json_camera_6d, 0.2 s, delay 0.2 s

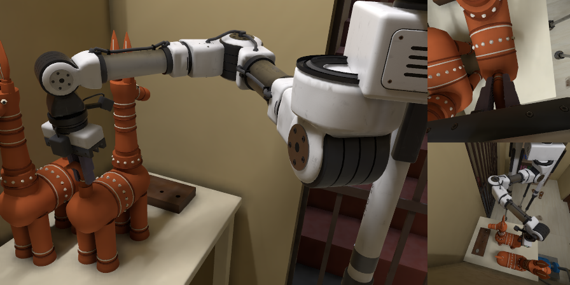R -267 69 753, 2 84 54, 91 22 -36, 16. Base. Camera 630, 5 -91 -42
{"arm": {"position": [-0.267, 0.069, 0.753], "rotation": [0.421, -0.498, 0.758, 0.907, 0.215, -0.363], "gripper": 0.016}, "base": [0.000, 0.000, 0.000]}

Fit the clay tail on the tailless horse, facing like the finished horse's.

{"arm": {"position": [-0.267, 0.069, 0.753], "rotation": [0.422, -0.498, 0.758, 0.907, 0.215, -0.363], "gripper": 0.032}, "base": [0.000, 0.000, 0.000]}
